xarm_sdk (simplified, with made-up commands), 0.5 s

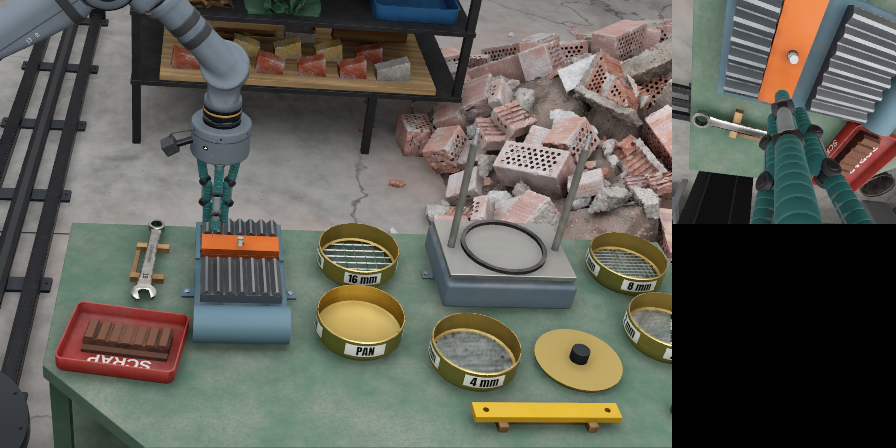R 588 -57 858, -1 0 -100, 86 -50 -1, 18. Camera 544 -1446 1842, 15 81 -57, 99 -10 12
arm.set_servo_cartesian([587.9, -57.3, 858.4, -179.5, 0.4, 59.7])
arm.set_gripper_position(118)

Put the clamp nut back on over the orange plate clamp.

arm.set_servo_cartesian([629.1, -55.5, 855.4, -179.7, 0.0, 117.9])
arm.set_gripper_position(81)
